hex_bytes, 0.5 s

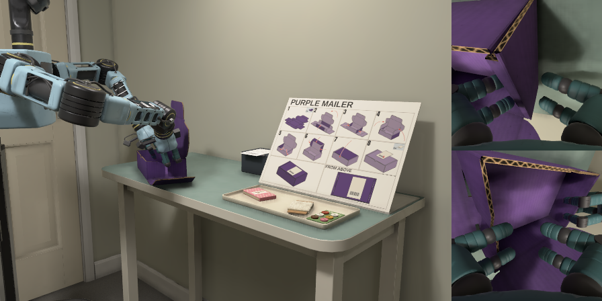R -202 261 1362, -4 72 69, -45 -63 63, 30, tips 18 -23 110, 19 23 109, -19 23 109, -19 -23 109. L -250 295 1510, 50 85 -12, -21 26 94, 31, tips 19 24 109, 19 -24 109, -19 -24 109, -19 24 109. Base. Camera 1126, 0 17 98, 100 0 0

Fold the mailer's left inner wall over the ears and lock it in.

7F686566F82087C876BB38008008008008008008008008008008008007D36CD607794A73759CFE8007BE8038008447FD8008458038007BE801800800800
